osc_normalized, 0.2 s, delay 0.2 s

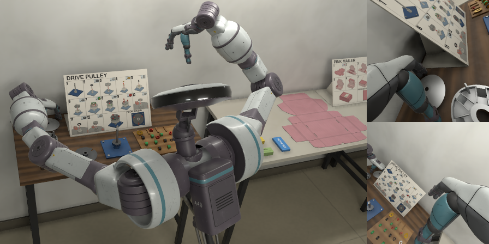R 618 -359 486, 0 0 -100, 100 0 0, 119, tips 21 -14 152, 30 130 154, 6 130 155. L 981 110 23, 1 -1 -100, -34 94 -2, 119, tips 22 14 152, 30 -129 154, 6 -130 155. Camera -622 759 1326, 58 -57 -59, -62 -77 13

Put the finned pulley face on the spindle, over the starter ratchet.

[0.000, 0.000, 0.000, 0.000, 0.000, 0.000, -1.00, 0.000, 0.000, 0.000, 0.000, 0.000, 0.000, 0.000, 0.000, 0.000, -0.001, -0.001, 0.011, 0.000, 0.000, 0.000, -1.00, 0.000, 0.000, 0.000, 0.000, 0.000, 0.000, 0.000, 0.000, 0.000]
